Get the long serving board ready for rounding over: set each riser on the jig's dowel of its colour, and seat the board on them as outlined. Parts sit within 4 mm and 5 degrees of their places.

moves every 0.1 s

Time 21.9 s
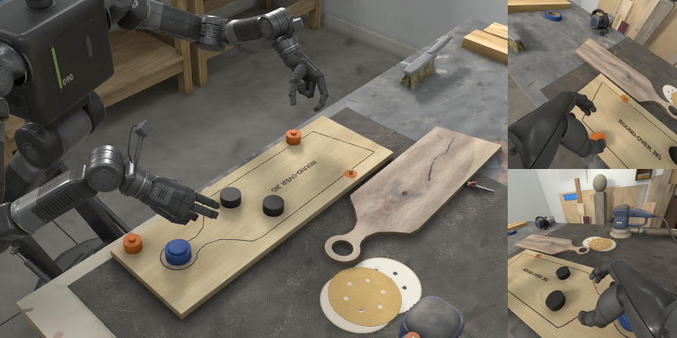C540 R467717483541574553579499439064t514507624i524586626m506586625r490541565l478540559e357718464 L534714576486567427409463483054t515488625i524419626m507418626r490461565l478462558e469707660

R447506480501503500500 L508491507501489513500l501499501
R447508480501503500500l500500501 L508491507501489513500
R448509481501503499500e435480503 L506492506500491510500
R451508483501503499500e445494516 L504494504500494507500
R460507486501503500500e459503520
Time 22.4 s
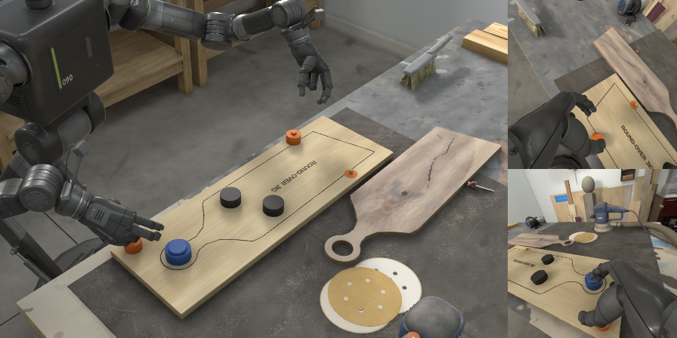C540 R439721473546573551575499434064t514507624i524586626m506586625r490540566l479539560e323711466 L538710579485565425423445468054t515488625i524419626m507419626r490460566l479461559e474703654

R472506490e473503516
R486504494 L500500501
R496501498
hold
hold
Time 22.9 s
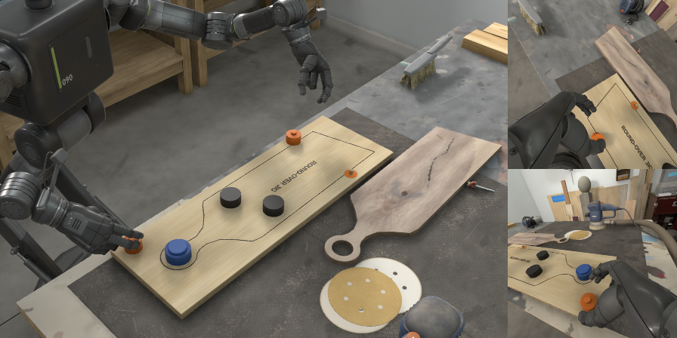C540 R431723470546573551574500433064t514507624i524586626m506586625r490540566l479539560e315712471 L538710579485565425423445467054t515488625i524419626m507419626r490460566l479461559e474703654

hold
hold
L501500501
R501500501 L501500502500500501500
L501500501
hold
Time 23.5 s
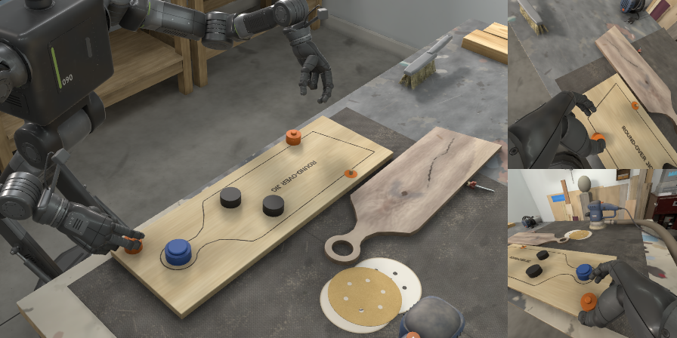C540 R431723470546573551574500433064t514507624i524586626m506586625r490540566l479539560e316712471 L538710579485564425424444467054t515488625i524419626m507419626r490460566l479461559e474702654

hold
hold
R502510503t501504500i500496500m500495500
R504520505500501500500
R504522504t500504500i500496500m500495500
R503519503t500504500i500496500m500495500
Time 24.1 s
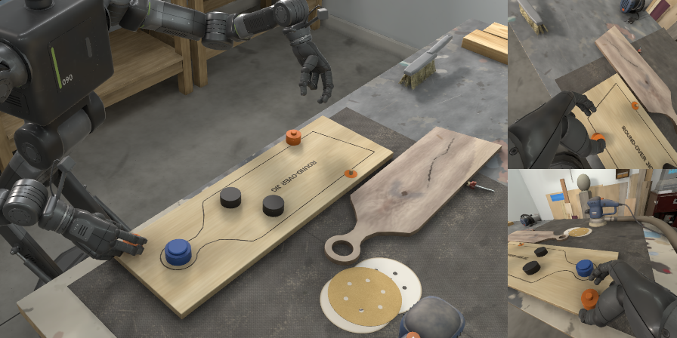C540 R433730471546573551574500433056t515511625i524582626m506581626r490540566l479539560e316715473 L538710579485564425424444467054t515488625i524419626m507419626r490460566l479461559e474702654

R501514502t500504500i500496500m500495500
R500508501t500504500i500495500m500495500
R499503500t500504500i500495500m500495500
Rt500504500i500494500m500495500
Rt500504500i500494500m500495500
